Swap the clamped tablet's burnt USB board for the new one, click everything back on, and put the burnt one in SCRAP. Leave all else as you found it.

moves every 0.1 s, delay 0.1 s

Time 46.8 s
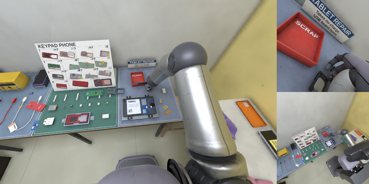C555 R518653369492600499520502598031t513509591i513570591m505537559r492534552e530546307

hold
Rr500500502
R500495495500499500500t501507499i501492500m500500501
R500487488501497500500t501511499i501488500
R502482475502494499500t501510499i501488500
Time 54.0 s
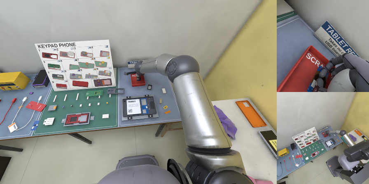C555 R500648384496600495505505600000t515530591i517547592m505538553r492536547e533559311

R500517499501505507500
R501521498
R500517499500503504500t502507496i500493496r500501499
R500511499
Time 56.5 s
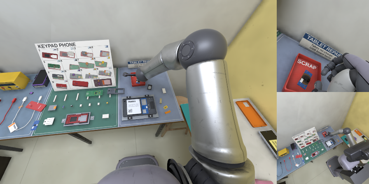C555 R500630367479595522529485595008t515525591i515554591m505537562r492534556e537534301

R493490434516512510500
R495498439516513509500
R496504448515512509500
R498506465511509506500
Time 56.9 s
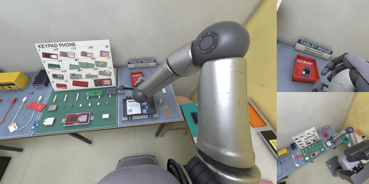C555 R498627347473587542544472585008t515525591i515554591m505537562r492534556e537534301

R498503482
hold
hold
hold
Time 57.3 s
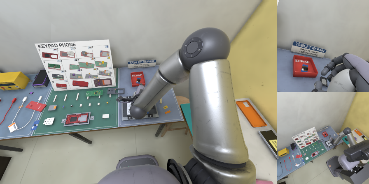C555 R497628341472582550550468580008t515525591i515554591m505537562r492534556e534536302

hold
B501502503
B503510514
B505521529
B508533544
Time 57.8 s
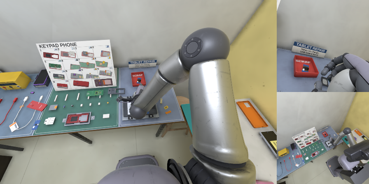C555 R496628341472582550550468580008t515525591i515554591m505537562r492534556e530536303

B510543556
B511550567
B511555574
B512557577
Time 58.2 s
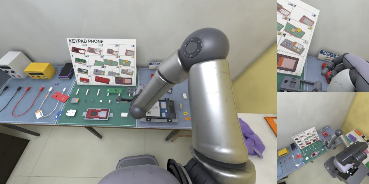C555 R497628341472582550550468580008t515525591i515554591m505537562r492534556e528536303

B512557576
B511554573
B510549567
B509542557
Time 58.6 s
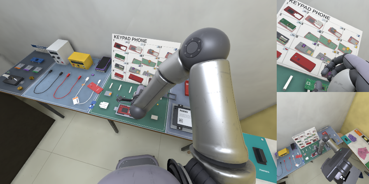C555 R497628341473582550550468580008t515525591i515554591m505537562r492534556e530536303

B508532543
B505521528
B503509513
hold
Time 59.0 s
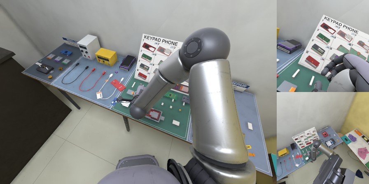C555 R498628341473582550550468580008t515525591i515554591m505537562r492534556e535536302

hold
hold
hold
hold
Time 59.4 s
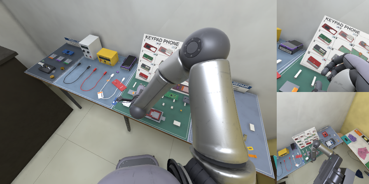C555 R497628341472582550550468580008t515525591i515554591m505537562r492534556e534536302

R487504500494500497500t500501500i500499500
R474509501488500495500t500504499i501497499m500500499r500500499
R458516502482500492500t500501500i500499500m500500501r500499500
R447521502480500492500t500503499i500497499m500500499r500500499
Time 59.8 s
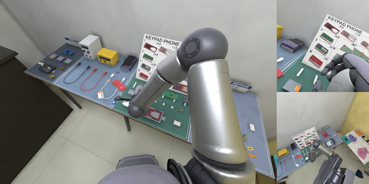C555 R493630341475587543549473582005t515527590i515552591m505537562r492534555e530537302

R442525502478500491500t500499500i500500501m500500501r500500501
R442528501478499491500t500501499i500498499m499500500r500501500
R446531501477499491500t500499501i500501501m500500501r500500501
R452534501478499492500
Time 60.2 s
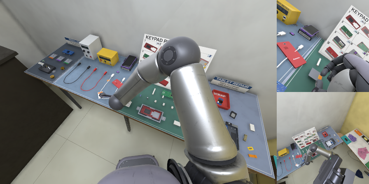C555 R475639342485597521547488587004t515527590i515551591m505537562r492534555e518545304

R464535501480500493500
R477532501485500494500
R489522500491500496500
R496511500496499498500
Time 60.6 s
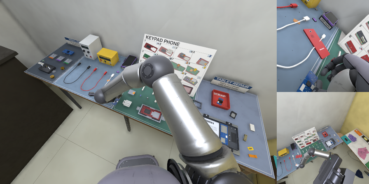C555 R464650341494600499547504588005t515527591i515552592m505537562r492534556e511558305

hold
hold
hold
hold
hold
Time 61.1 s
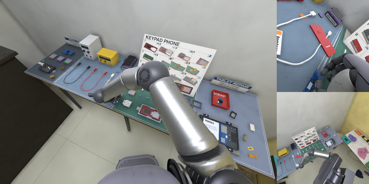C555 R463652341495600497546505588005t515527591i515552592m505537562r492534556e511559305

hold
R501499500
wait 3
R500502498
R500506497
R500509497e501509502
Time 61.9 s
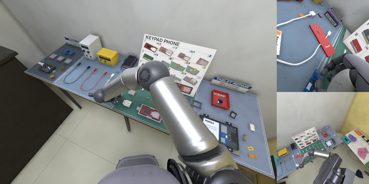C555 R463653341495600497547505588005t515527591i515552592m505537562r492534556e511559305

R500510498e504513504
R500508499e505512504
R500507500e505512504
Re504506502
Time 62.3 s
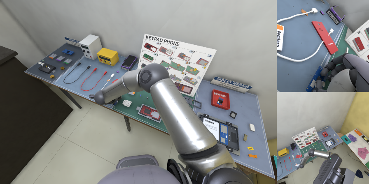C555 R463656341494600497547505588005t515527591i515552592m505537562r492534556e512563306

hold
hold
Rt500504500i500496501
Rt500505500
R499501499i501495500
